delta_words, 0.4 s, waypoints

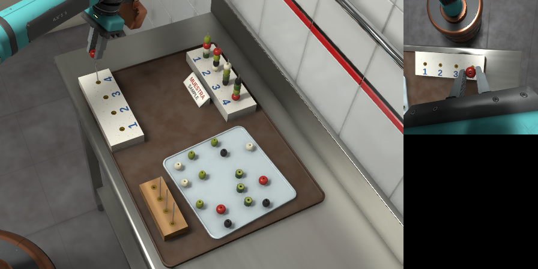R -227 978 1017, -27 93 -24, -68 0 74, 22. Camera 1132, 4 79 61, 100 -5 0

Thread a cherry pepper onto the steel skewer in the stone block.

R down 40 tipaway 0 close 1
